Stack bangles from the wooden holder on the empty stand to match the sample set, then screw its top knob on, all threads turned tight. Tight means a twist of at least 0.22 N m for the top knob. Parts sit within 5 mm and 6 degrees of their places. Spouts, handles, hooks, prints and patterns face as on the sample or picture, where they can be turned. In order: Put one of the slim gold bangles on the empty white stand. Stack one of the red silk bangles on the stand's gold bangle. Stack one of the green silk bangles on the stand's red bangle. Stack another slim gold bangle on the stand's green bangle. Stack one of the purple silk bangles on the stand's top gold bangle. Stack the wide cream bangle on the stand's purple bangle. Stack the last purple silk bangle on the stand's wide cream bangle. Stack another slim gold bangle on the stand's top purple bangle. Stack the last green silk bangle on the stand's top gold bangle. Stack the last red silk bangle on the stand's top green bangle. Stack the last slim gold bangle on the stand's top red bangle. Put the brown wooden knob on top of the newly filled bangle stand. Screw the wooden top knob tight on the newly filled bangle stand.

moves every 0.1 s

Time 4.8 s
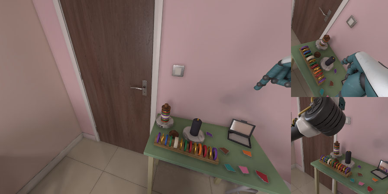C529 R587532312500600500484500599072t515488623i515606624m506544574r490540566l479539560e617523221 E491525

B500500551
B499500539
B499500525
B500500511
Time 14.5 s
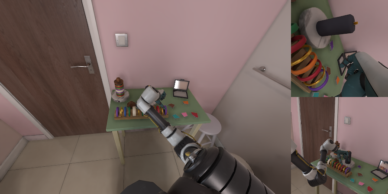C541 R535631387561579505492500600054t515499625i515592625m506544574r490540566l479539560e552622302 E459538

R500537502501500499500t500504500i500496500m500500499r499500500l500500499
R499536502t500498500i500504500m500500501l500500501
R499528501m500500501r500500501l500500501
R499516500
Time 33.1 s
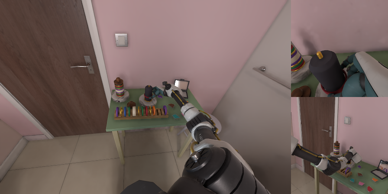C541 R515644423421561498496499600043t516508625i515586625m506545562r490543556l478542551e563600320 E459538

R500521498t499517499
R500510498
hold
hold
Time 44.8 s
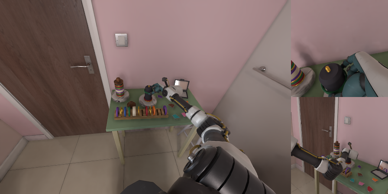C541 R514633422419558511514499599041t515509624i515586626m506545562r490543556l478541551e573600314 E459538

R499538499
R500530498
R500521498
R500510498500500500500
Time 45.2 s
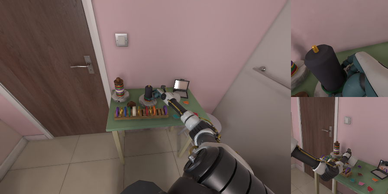C541 R514647422419558512514499599041t515509624i515586626m506545562r490543556l478541551e567606313 E459538

hold
hold
hold
hold
R500498498t502513499i501488499
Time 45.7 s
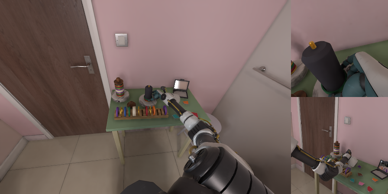C541 R514648422419558511514499599041t515509624i515586626m506545562r490543556l478541551e566606313 E459538

R500499498t500504500i500496500
Rt500499500i500501500
Rt499497500i500503500
R499496499t500495500i500505500
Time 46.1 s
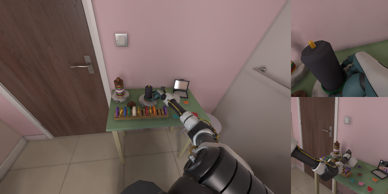C541 R514648422419558511514499599045t515507624i515588625m506545562r490543556l478541551e566606313 E459538

R500494498t500490500i500509500m500499505r500498504l500500503
R506489497t500493500i500506500m500499506l500499503
R512485496500500499500m500500506r500498507l501498506
R517480496501500493500m500500506r500499504l500499504
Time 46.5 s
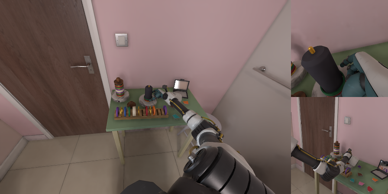C541 R517645421420558511514499599056t514498624i515595625m506544568r490541560l478540555e570604313 E459538

R517478495501500487500m500500506r500500504l500500503
R515477495502500482500r500500502l500500502
R512478493502500480500r500500502
R509480490502500480500r500500502
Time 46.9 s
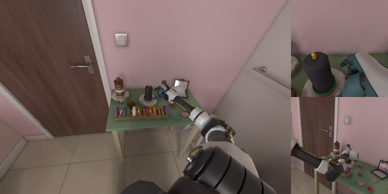C541 R524638420435575513513494599056t514498624i515595625m506544574r490541564l478540558e578598312 E459538

R507482486501500480500l501500501
R502485482501500480500r500499501
R497487479501500480500
R493492477501500480500
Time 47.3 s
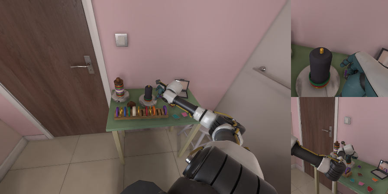C541 R526632413462591515511488599056t514498624i515595625m506544574r490540566l479540559e583593311 E459538

R490494476502500479500
R489497477502500479500
R488497477501499480500
R488497478501500480500
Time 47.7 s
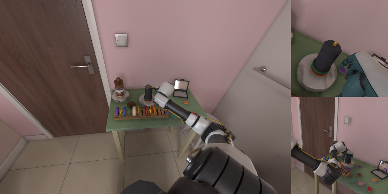C541 R523631404490598517506483598056t514498624i515595625m506544574r490540566l479540559e578602309 E459538

R488497477501500480500
R488498477501500479500
R488498477501500479500
R488499477501500479500
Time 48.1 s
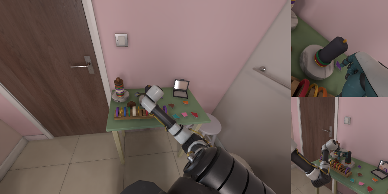C541 R519631395518597519501480598056t514498624i515595625m506544574r490540566l479540559e560617304 E459538

R488500477502500479500
R488501478502500479500
R489502478501500480500
R489505480501500481500
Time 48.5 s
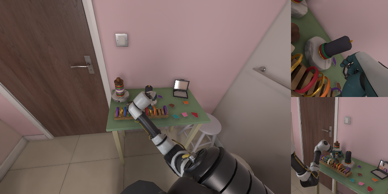C541 R516632386544587521495479598056t514498624i515595625m506544574r490540566l479540559e540628296 E459538

R490508484501500482500
R493509491501500485500
R497506497501500490500
R499503500
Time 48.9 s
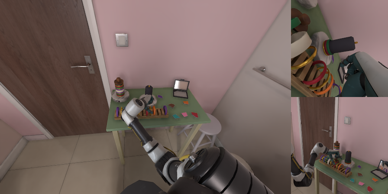C541 R514635383560577522491479597056t514498624i515595625m506544574r490540566l479540559e530631289 E459538

hold
R500499499
hold
hold
R500508501t500502500i500498500
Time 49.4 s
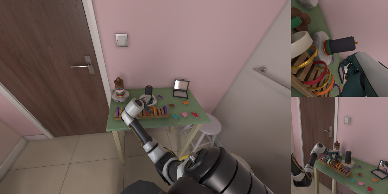C541 R514636384559577522491479597056t514499624i515595625m506544574r490540566l479540559e530631289 E459538

R500519503t501508501i501492501m500500498r500501498l500500499
R500525504500501499500t500502500i500498500m500499500r500501500l500499500
R500524505t500508501i500493501m500500499r500500499l500500499
R500517503501500500500t500498499i500502499m500500501r500500501l500500501
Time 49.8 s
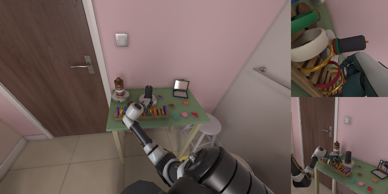C541 R514645386560577521492479598048t515504625i515590626m506543573r490540565l479539559e530632288 E459538

R500510502
R500503500i500504499
R500500499t500498500
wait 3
Rt500511500i500494500
